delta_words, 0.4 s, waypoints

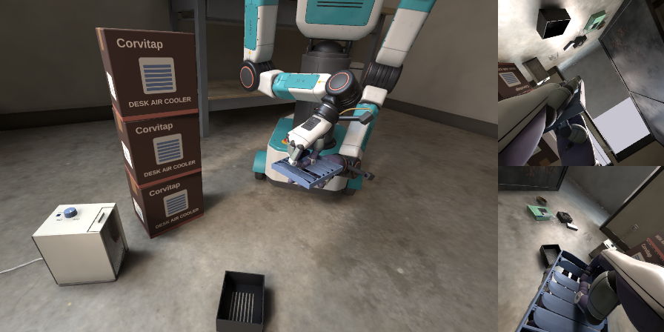R 153 297 528, 0 100 -1, -87 -1 -49, 0, tips 16 43 99, 20 53 102, 7 33 73, -8 29 66, -17 31 58. L 196 241 520, -33 -86 -40, 74 -49 45, 27, tips 55 -104 74, 27 -141 91, 5 -152 95, -18 -140 94, -39 -122 80. Camera 575, 3 49 87, 100 -5 0

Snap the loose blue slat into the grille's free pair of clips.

R left 2 down 6 away 1 cw 1t502501503i501496498m500500500r500500499l501500501 L up 3 cw 1 tipleft 1 close 15t499499500i500500501m498511512r500498498l500503502
